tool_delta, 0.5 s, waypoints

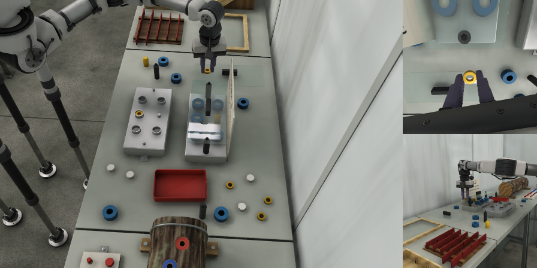R 54 852 976, -1 100 1, -98 0 -18, 23. Base. Camera 968, 3 78 62, 100 -4 0

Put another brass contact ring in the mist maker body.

R531601490499500500496
